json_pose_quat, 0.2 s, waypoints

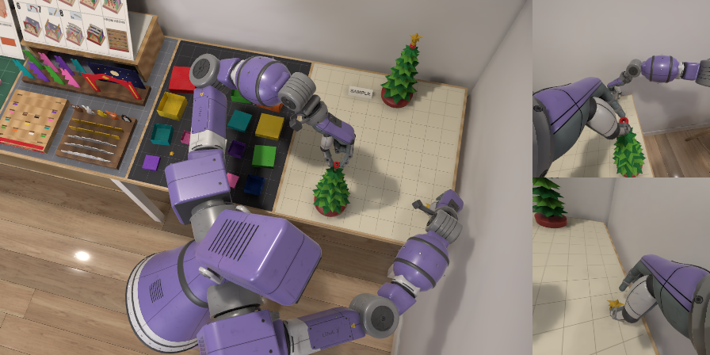R 680 66 58, -12 25 -96, 90 44 0, 21, tips 15 22 124, 15 72 125, 6 44 74, -10 40 66. L 402 179 311, -15 -43 -89, -94 33 0, 4, tips 16 -33 125, 16 -61 126, 6 -44 68, -10 -42 61. Base. Camera 191 -259 1437, 2 37 -93, 96 -25 -8
{"right": {"position": [0.680, 0.066, 0.058], "rotation": [0.118, -0.524, -0.840, -0.074], "gripper": 0.021, "thumb": [0.015, 0.022, 0.124], "index": [0.015, 0.072, 0.125], "middle": [0.006, 0.044, 0.074], "ring": [-0.010, 0.040, 0.066]}, "left": {"position": [0.402, 0.179, 0.311], "rotation": [0.190, 0.561, -0.794, 0.135], "gripper": 0.004, "thumb": [0.016, -0.033, 0.125], "index": [0.016, -0.061, 0.126], "middle": [0.006, -0.044, 0.068], "ring": [-0.010, -0.042, 0.061]}, "base": [0.000, 0.000, 0.000]}

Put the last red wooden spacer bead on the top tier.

{"right": {"middle": [0.006, 0.044, 0.075], "ring": [-0.010, 0.040, 0.065]}, "left": {"rotation": [0.192, 0.560, -0.795, 0.135], "gripper": 0.000, "thumb": [0.015, -0.039, 0.123], "index": [0.017, -0.056, 0.125]}}
